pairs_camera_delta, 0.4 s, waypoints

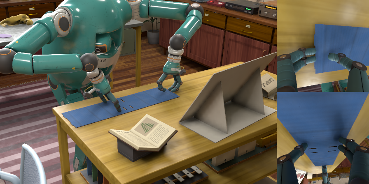R -110 49 1495, 34 69 64, -56 -40 73, 83, tips 0 -50 145, 12 50 146, -12 49 147. L 134 -3 1650, -18 94 30, -81 3 -59, 27, tips 0 21 130, 12 -23 132, -12 -24 133. Base. Camera 687, 1 -91 -41

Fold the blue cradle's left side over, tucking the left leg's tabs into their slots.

R: position x=-1 y=+9 z=+5 rotation rx=-0.3 ry=+0.4 rz=+0.2 grip=+2 thumb thumb_x=+0 thumb_y=-3 thumb_z=+1 index index_x=+0 index_y=+0 index_z=+1 middle middle_x=+0 middle_y=+0 middle_z=+0 | L: position x=-8 y=-25 z=-18 rotation rx=-0.4 ry=-0.3 rz=+0.6 grip=-15 thumb thumb_x=+0 thumb_y=+0 thumb_z=+0 index index_x=+0 index_y=+6 index_z=-2 middle middle_x=+0 middle_y=+6 middle_z=-2 | base forward=+0 left=+0 turn_left=+0.0
